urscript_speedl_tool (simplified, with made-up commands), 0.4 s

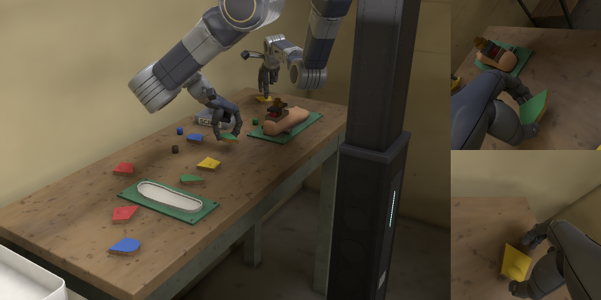R 140 604 1812, 0 100 0, -8 0 100, 62, tips 15 8 124, 24 85 125, 6 86 125, -10 40 66, -22 39 60. L -6 593 1379, 0 100 0, -89 0 -45, 33, tips 15 -22 124, 24 -69 126, 6 -70 125, -9 -40 58, -21 -39 53. Base. Camera 645, -1 42 91, 100 2 0

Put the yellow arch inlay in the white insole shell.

right: speedl(in_tool([0.001, 0.002, 0.040, 0.00, 0.00, 0.00]), a=5)
right: rq_move(89)
right: set_thumb([0.000, 0.000, 0.000])
right: set_index([0.000, 0.000, 0.000])
right: set_middle([0.000, 0.000, 0.000])
right: set_ring([0.000, 0.000, 0.000])
right: set_little([0.000, 0.000, 0.000])
left: speedl(in_tool([0.033, 0.077, -0.032, 0.00, 0.00, 0.19]), a=5)
left: rq_move(208)
left: set_thumb([0.000, 0.000, 0.000])
left: set_index([0.000, 0.000, 0.000])
left: set_middle([0.000, 0.000, 0.000])
left: set_ring([-0.002, -0.003, -0.003])
left: set_little([-0.001, -0.003, -0.002])
set_base([0.000, 0.000, 0.000])
